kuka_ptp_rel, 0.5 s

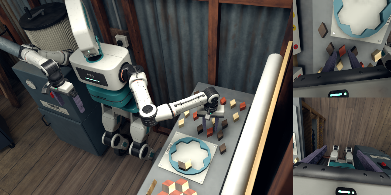R joints 134 3 -95 77 -47 97 -106, 370 42 1174, 0 0 -100, 0 -100 0, 128. L joints 92 38 87 98 -92 -92 61, 77 668 929, 0 0 -100, 30 -95 0, 46. Torso joints 344. Base. Camera 877 923 2073, -55 -43 -71, -47 87 -16

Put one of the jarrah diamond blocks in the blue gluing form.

R: PTP_REL {A1 0.00, A2 0.04, A3 0.00, A4 0.05, A5 0.00, A6 -0.02, A7 0.01}
L: PTP_REL {A1 -0.95, A2 -0.28, A3 2.30, A4 0.24, A5 0.99, A6 1.60, A7 1.11}
